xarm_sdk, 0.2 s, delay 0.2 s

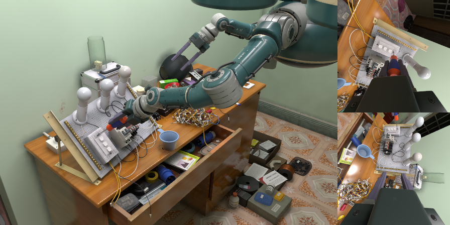R 439 96 431, 43 57 -69, 75 19 63, 42. L 409 467 329, 75 15 -64, 44 62 65, 25. Camera -317 1025 909, 56 -65 -51, -75 -66 0
right.set_servo_cartesian([438.9, 96.1, 430.6, 137.8, -20.5, 121.8])
right.set_gripper_position(451)
left.set_servo_cartesian([409.0, 466.7, 329.5, 134.6, 23.6, 122.5])
left.set_gripper_position(268)

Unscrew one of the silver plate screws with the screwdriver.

right.set_servo_cartesian([439.7, 96.1, 431.1, 137.8, -20.5, 121.8])
left.set_servo_cartesian([410.1, 465.4, 327.2, 177.2, 49.8, 188.7])
left.set_gripper_position(0)
